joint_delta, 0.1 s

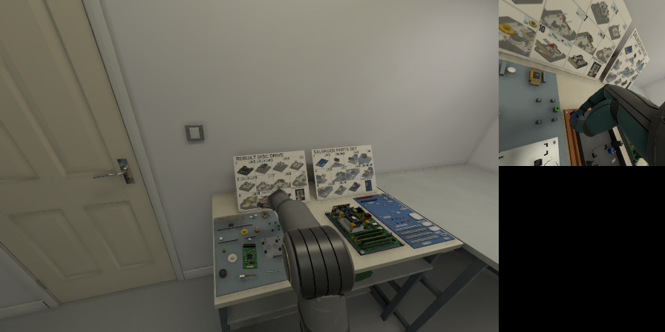R joints -14 18 -23 102 -28 34 58, 540 -105 80, 1 0 -100, 71 -70 1, 2, tips 13 28 104, 13 49 105, 6 37 55. Torso joints 427. Base. Camera 30 142 629, 87 -16 -46, -18 -98 0

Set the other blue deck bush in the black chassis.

R556394482628500424393498t501505499i501494498m500500500 B500500500
